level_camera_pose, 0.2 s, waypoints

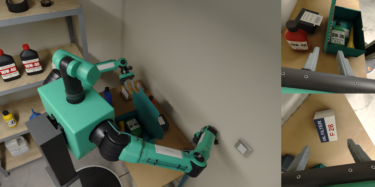R 467 1275 727, -27 96 2, -1 1 -100, 86. L 14 1154 1159, 38 64 -67, -87 -1 -50, 40. Base. Camera 1406, 6 72 69, 100 -8 0
R617819432473596502499501400086 L503788540538564433413499450040 B500500500

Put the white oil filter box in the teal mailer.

R616825431473596502499502400086
